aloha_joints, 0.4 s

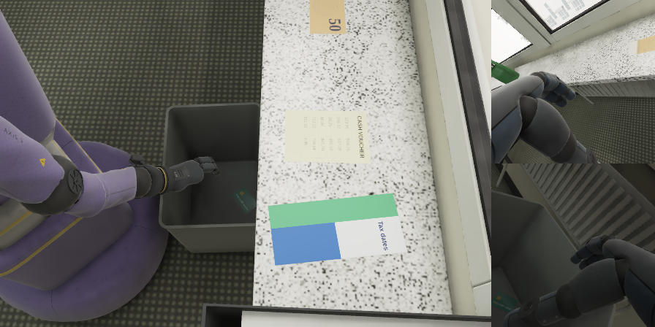R joints 11 13 -50 36 -78 -34 139, 343 -273 414, 17 -6 -98, 94 -28 18, 83, tips 53 -19 95, 26 91 107, 7 91 107. L joints 61 -2 -52 98 12 -109 55, 527 -22 946, 0 0 -100, -100 0 0, 83, tips 17 11 104, 26 -92 107, 7 -92 107. Torso joints 291. Camera 188 -694 1417, 25 33 -91, 74 -67 -4
[1.064, -0.035, -0.900, 1.714, 0.203, -1.909, 0.955, 1.00, 0.017, 0.011, 0.104, 0.026, -0.092, 0.107, 0.007, -0.092, 0.107, 0.189, 0.229, -0.871, 0.630, -1.370, -0.594, 2.418, 1.00, 0.053, -0.019, 0.095, 0.026, 0.091, 0.107, 0.007, 0.091, 0.107, 0.291]

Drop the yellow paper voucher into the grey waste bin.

[1.064, -0.035, -0.900, 1.714, 0.203, -1.909, 0.954, 1.00, 0.017, 0.011, 0.104, 0.026, -0.092, 0.107, 0.007, -0.092, 0.107, -0.005, 0.363, -0.712, 1.139, -1.108, -0.725, 1.995, 1.00, 0.071, -0.016, 0.086, 0.026, 0.092, 0.107, 0.007, 0.092, 0.107, 0.291]
